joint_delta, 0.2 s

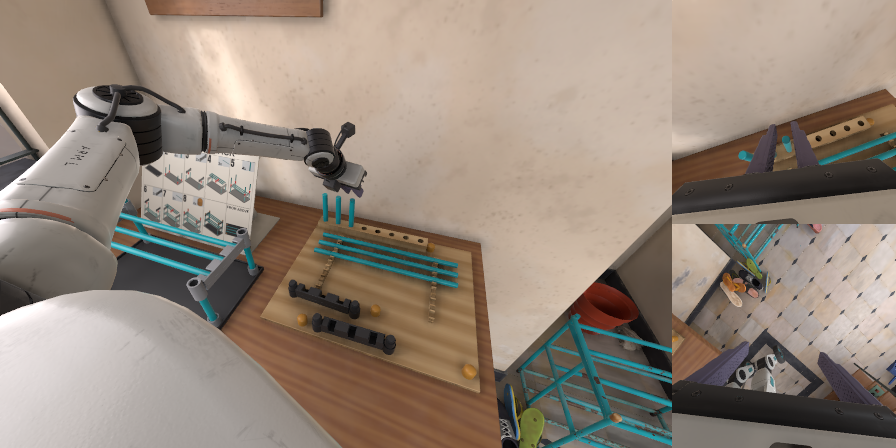R joints 30 107 -17 123 -70 93 -118, 300 -420 266, 0 0 -100, -57 -82 0, 128. L joints 103 59 -120 86 64 -40 53, 661 429 161, 66 11 -75, 16 -99 0, 27. Torso joints 395. Base. Head 40 40. Camera 135 55 573, 59 49 -64, 64 -77 0

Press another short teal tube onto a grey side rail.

L500501500501499500501500 E499500
